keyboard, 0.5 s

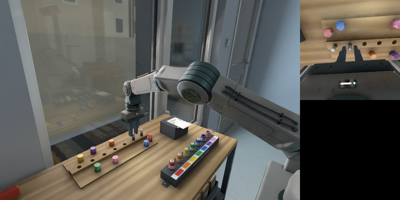R -72 421 723, 0 100 0, -67 0 -74, 24. Base. Camera 485, 1 33 94, 100 -2 0

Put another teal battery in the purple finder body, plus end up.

> r6 x16
